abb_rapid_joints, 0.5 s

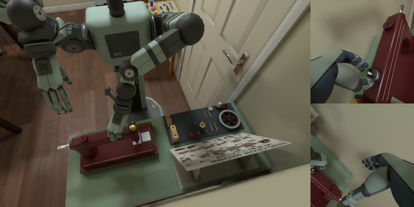R joints 161 38 65 111 78 -24 -21, 438 -186 478, 0 0 -100, 100 0 0, 81, tips 13 -10 103, 18 89 104, 3 90 105, -11 90 102. L joints 121 3 65 102 44 10 -22, 475 -100 237, 0 -5 -100, -83 56 -3, 26, tips 13 -20 104, 20 -58 105, 6 -59 106, -8 -34 55. Torso joints 782. Base. Camera 750 -7 849, -52 13 -85, 24 97 0
T_ROB_R: MoveAbsJ [161.3,38.0,64.7,110.8,77.7,-23.6,-20.7], vmax, fine, tool0;
T_ROB_R: g_MoveTo 80.6;
T_ROB_R: Set_thumb [12.5,-10.3,103.3];
T_ROB_R: Set_index [17.8,89.0,104.3];
T_ROB_R: Set_middle [3.3,89.6,105.3];
T_ROB_R: Set_ring [-10.5,89.9,102.2];
T_ROB_L: MoveAbsJ [120.8,3.5,65.5,102.4,43.9,9.7,-22.1], vmax, fine, tool0;
T_ROB_L: g_MoveTo 25.6;
T_ROB_L: Set_thumb [12.7,-20.2,104.4];
T_ROB_L: Set_index [20.3,-58.0,105.2];
T_ROB_L: Set_middle [5.6,-58.6,105.5];
T_ROB_L: Set_ring [-8.2,-33.9,54.9];
Set_torso [782.1];
Set_base [0.0,0.0,0.0];

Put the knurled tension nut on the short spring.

T_ROB_L: MoveAbsJ [120.7,4.4,65.2,102.7,42.1,9.0,-25.1], vmax, fine, tool0;
T_ROB_L: g_MoveTo 25.2;
T_ROB_L: Set_thumb [12.9,-20.5,104.4];
T_ROB_L: Set_index [20.3,-57.7,105.2];
T_ROB_L: Set_middle [5.6,-58.7,105.5];
T_ROB_L: Set_ring [-8.2,-34.4,54.2];
Set_base [0.0,0.2,0.0];
